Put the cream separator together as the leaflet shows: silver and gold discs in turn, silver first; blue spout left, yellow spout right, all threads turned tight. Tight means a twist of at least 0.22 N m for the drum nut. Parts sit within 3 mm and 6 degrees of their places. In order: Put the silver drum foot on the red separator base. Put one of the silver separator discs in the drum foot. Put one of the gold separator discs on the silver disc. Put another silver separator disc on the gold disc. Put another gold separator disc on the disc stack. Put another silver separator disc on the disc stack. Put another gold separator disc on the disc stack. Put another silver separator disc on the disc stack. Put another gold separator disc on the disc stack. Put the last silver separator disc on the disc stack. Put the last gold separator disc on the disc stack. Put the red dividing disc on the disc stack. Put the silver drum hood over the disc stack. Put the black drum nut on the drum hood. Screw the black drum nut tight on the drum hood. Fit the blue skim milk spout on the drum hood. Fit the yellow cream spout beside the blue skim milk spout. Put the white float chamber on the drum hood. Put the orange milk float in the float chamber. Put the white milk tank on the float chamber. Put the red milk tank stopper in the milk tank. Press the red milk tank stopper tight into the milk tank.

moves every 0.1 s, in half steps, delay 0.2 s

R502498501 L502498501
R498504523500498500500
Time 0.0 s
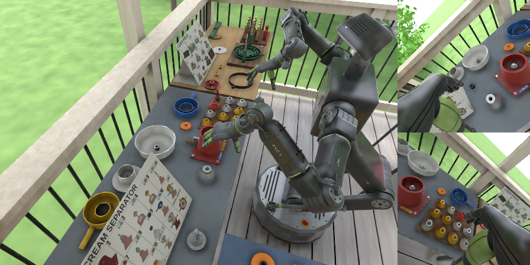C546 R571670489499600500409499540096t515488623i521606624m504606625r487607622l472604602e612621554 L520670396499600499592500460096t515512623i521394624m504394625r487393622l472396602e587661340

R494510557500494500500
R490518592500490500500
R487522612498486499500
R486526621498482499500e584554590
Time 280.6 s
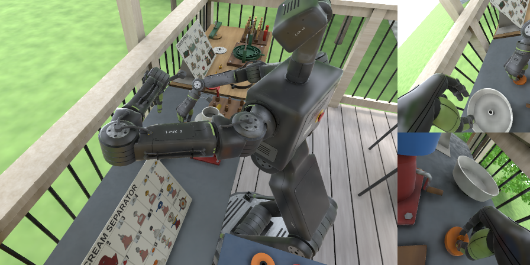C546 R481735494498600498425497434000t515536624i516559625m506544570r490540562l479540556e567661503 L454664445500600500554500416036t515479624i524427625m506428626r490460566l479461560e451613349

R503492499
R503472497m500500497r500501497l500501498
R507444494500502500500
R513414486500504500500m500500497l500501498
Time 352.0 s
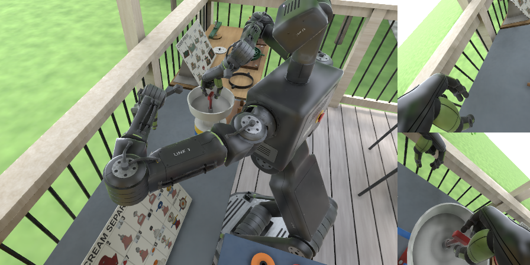C546 R510655452500600500408500539014t515527625i516568626m506543575r490540566l479539560e564610513 L451664421500600500560500420034t515478624i523430625m506429625r490460566l479461560e460615325

Rt500505500i500493500
Rt500505500i501493500
Rt500506499i500498499
Rt500502499i500498499
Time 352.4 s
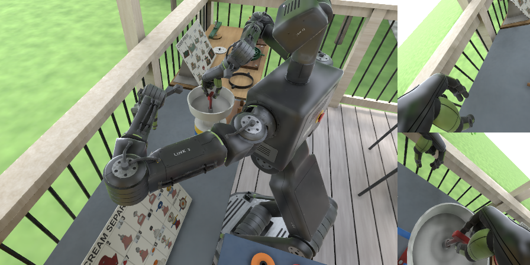C546 R510655452500600500408500539005t515533625i516562626m506543575r490540566l479539560e564610513 L452664421500600500560500420034t515478624i523430625m506429625r490460566l479461560e460615325

Rt500505498i501492498m500500499r500500499
Rt501509497i502487497m500500497r500500497l500500498
Rt501512496i503485495l501500497
Ri502486495m500500497r500500497
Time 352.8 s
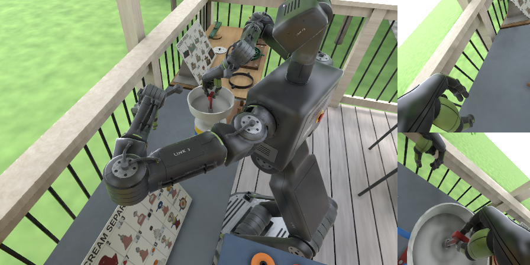C546 R510655452500600500408500539002t515535624i516560626m506544574r490540566l479539560e564610513 L452664421500600500560500420034t515478624i523430625m506429625r490460566l479461560e460615325

Ri502487495m500500497r500500497l501501497
Rm500500497r500500497
Ri502488496m500500497r500500497l500500498
Rm500500497r500500497l500500498
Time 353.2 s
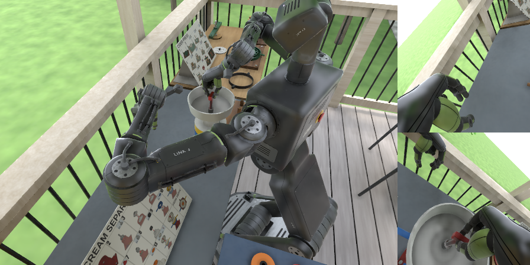C546 R510655452500600500408500539001t515535624i516558626m506544571r490540562l479539556e564610513 L452664421500600500560500420034t515478624i523430625m506429625r490460566l479461560e460615325

hold
R502498501500494500500m500500497r500501497l500501498
R502498501500486500500
R502498501500480500500m500500497l500501498
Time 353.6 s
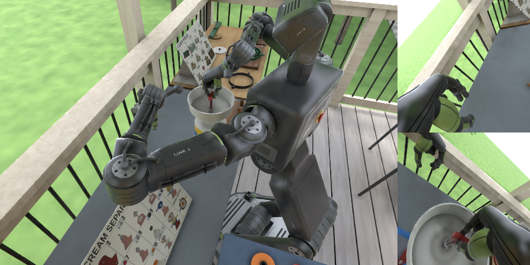C546 R510655452500600500408500539001t515535624i516558626m506544567r490540559l479540554e564610513 L452664421500600500560500420034t515478624i523430625m506429625r490460566l479461560e460615325

R502498501500478500500
R502498501499478502500m500501498r500501499l500501499
R502498501499482502500
R502498501500490500500
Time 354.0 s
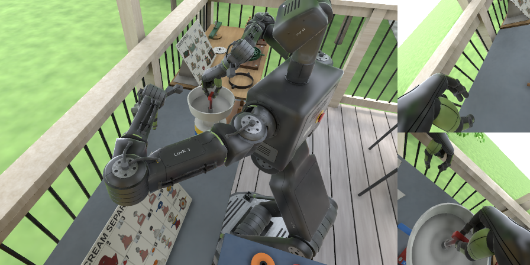C546 R510655452501600500404500527001t516535624i516558626m506544564r490541557l478541551e567612515 L452664421500600500560500420034t515478624i523430625m506429625r490460566l479461560e460615325

Rr499502499
hold
hold
Rt499509497i501491497
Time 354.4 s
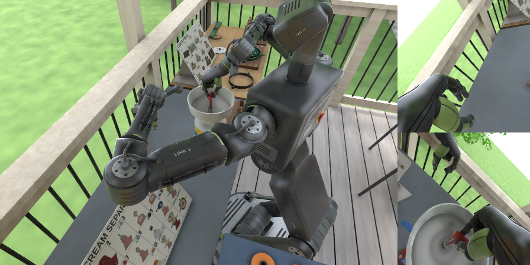C546 R510655452500600500402500518002t516535624i516558626m506545563r490543556l478542551e570613516 L452664421500600500560500420034t515478624i523430625m506429625r490460566l479461560e460615325

Rt500503499i501497499r500499500
Rt500499500i500501500
Rt500497500i500503500
Rt500495500i499505500
Rt499489500i499512499m500498503r500499504l501498502
Rt499492500i499509500m500499503r500499503l500499503
Rm500499508r500499507l501498506
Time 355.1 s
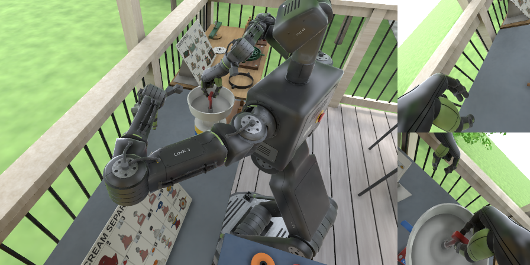C546 R510655452500600500402500519008t516531624i516562626m506545563r490542556l478542551e570613516 L452664421500600500560500420034t515478624i523430625m506429625r490460566l479461560e460615325

Ri500501500m500499507r500499505
Ri500499500m500500503r500500503l500499502
R503494499m500500502r500500502l500500502
R503472499m500500502r500500502
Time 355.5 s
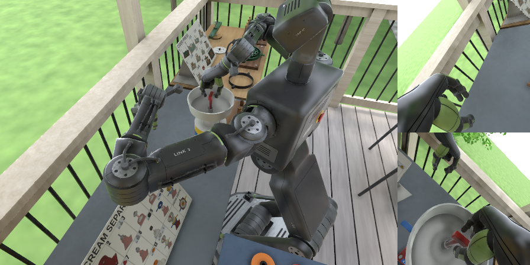C546 R510655452500600500402500519018t515524624i515570626m506543571r490541563l479539557e570613516 L452664421500600500560500420034t515478624i523430625m506429625r490460566l479461560e460615325

R504454500m500500502
R504464500m500500502r500500502l501500502
Rm500501502
hold
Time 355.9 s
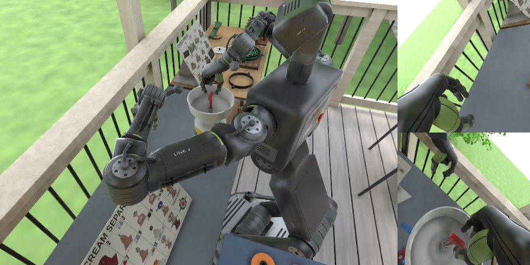C546 R510649452500600500402500519018t515524624i515570626m506543573r490541565l478539558e570610516 L452664421500600500560500420034t515478624i523430625m506429625r490460566l479461560e460615325

hold
hold
R508482512500502500500
R512468532500508500500e531480509
R526470569500520500500e565486522
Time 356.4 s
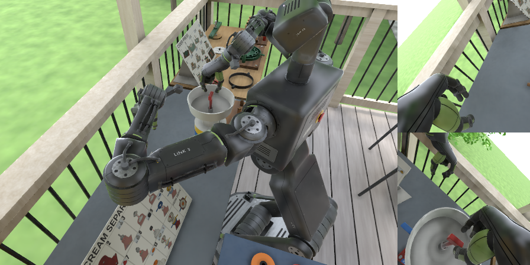C546 R510648452500600500402500519018t515524624i515570626m506544574r490541566l479539560e570609515 L451664421500600500560500420034t515478624i523430625m506429625r490460566l479461560e460615325

R539482605500534500500e593504533
R546492623500544500500e602514530
R547498630500550500500e602514522
R544502627500550500500e594512511
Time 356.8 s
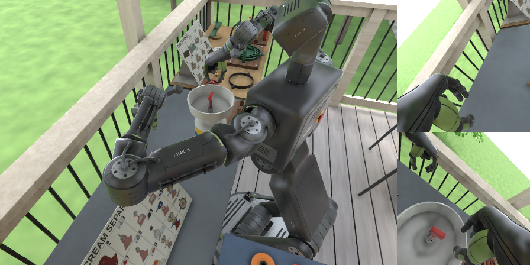C546 R515643466500600500405500533018t515524624i515569626m506544574r490541566l479539560e583607520 L451664420500600500560500420034t515478624i523430625m506429625r490460566l479461560e460615325

R542502622500546500500
R535502603502534501500
R527502576503520499500
R515500540503510499500
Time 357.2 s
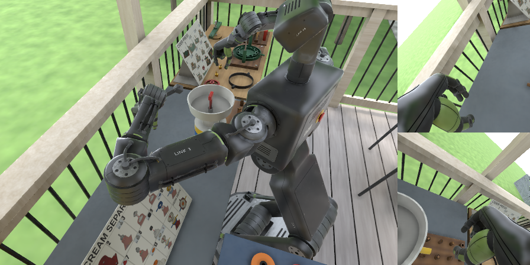C546 R524643494500600499423501564018t515524624i515569626m506544574r490541566l479539560e604611523 L452664421500600500560500420034t515478624i523430625m506429625r490460566l479461560e460615325

R506500511
R501498498500500500500
R501498498
hold
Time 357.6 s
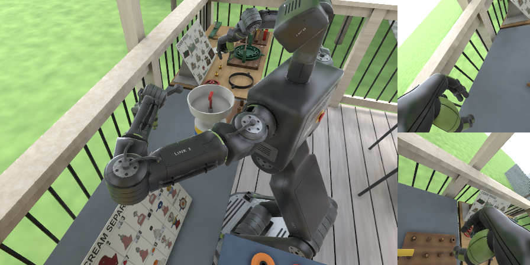C546 R528644505500600500430500571018t515524624i515569626m506544574r490541566l479539560e611612523 L452664421500600500560500420034t515478624i523430625m506429625r490460566l479461560e460615325

hold
hold
hold
hold
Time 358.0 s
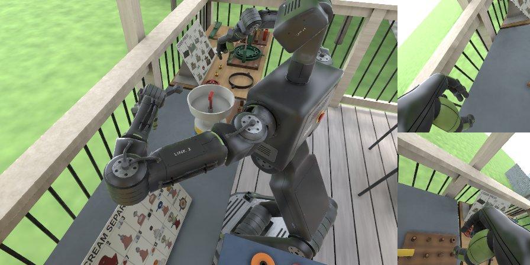C546 R528644505500600500430500571018t515524624i515569626m506544574r490541566l479539560e611613523 L452664421500600500560500420034t515478624i523430625m506429625r490460566l479461560e460615325

hold
hold
hold
hold
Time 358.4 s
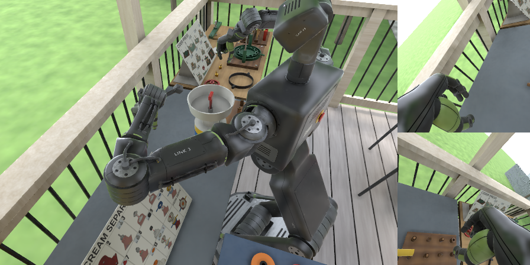C546 R528644505500600500430500571018t515524624i515569626m506544574r490541566l479539560e611613523 L452664421500600500560500420034t515478624i523430625m506429625r490460566l479461560e460615325

done
